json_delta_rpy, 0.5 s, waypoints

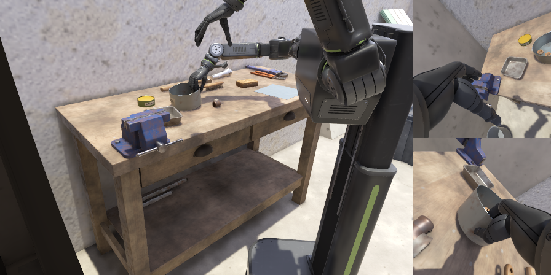R 493 -402 938, 6 5 -100, 71 71 7, 0, tips 15 35 103, 18 45 106, 5 43 104, -10 46 102, -23 51 91. L 405 -73 1207, 0 0 -100, -100 0 0, 81, tips 13 10 103, 18 -89 104, 3 -90 105, -11 -90 102, -24 -88 86. Camera 350 855 1342, 7 -89 -45, -100 -9 1

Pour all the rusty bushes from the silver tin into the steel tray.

{"right": {"position": {"x": -4.5, "y": 3.7, "z": 32.0}, "rotation": {"roll": 4.5, "pitch": -5.2, "yaw": -0.2}, "thumb": {"thumb_x": 3.9, "thumb_y": 34.9, "thumb_z": -24.5}, "index": {"index_x": -3.0, "index_y": -26.0, "index_z": -16.0}, "middle": {"middle_x": -0.7, "middle_y": -8.9, "middle_z": -5.0}, "ring": {"ring_x": 0.0, "ring_y": -5.0, "ring_z": -2.0}, "little": {"little_x": 1.0, "little_y": -1.0, "little_z": 0.0}}, "left": {"position": {"x": -0.2, "y": 0.1, "z": 0.0}, "rotation": {"roll": -0.1, "pitch": -0.1, "yaw": 0.0}}}
